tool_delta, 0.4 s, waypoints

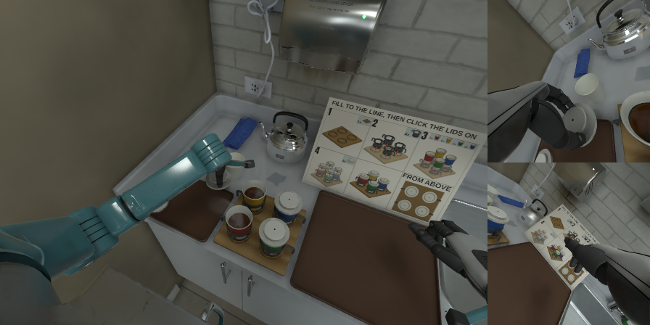R 371 473 177, 6 97 25, 22 -26 94, 0, tips 65 95 80, 23 80 105, 4 84 111. L -78 551 463, 0 100 0, 22 1 -97, 50, tips 15 -13 124, 24 -78 126, 6 -78 125. Base. Head 25 47. Camera 676, 0 73 68, 100 0 0

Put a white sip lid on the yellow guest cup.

R500500500t500500500i500500500m500500500 L580547474499501512486t499489499i499506500m500505499 B500500500
